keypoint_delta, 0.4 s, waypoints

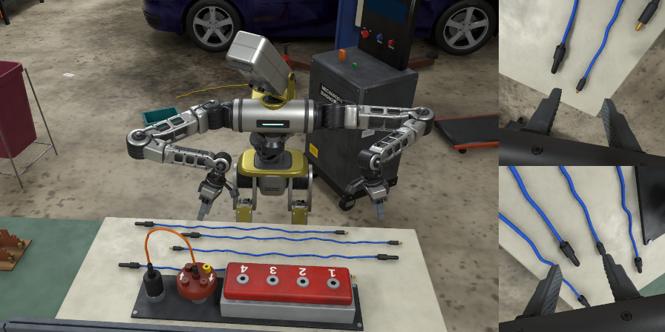R -181 1060 1184, -35 91 -22, -26 -32 -91, 52. L 425 1030 1151, 26 96 -12, -10 15 98, 52. Base. Camera 1185, -1 58 81, 100 2 0

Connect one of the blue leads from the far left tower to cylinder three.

R517536522454480520474491513 L512564499578463515554481513 B500500500
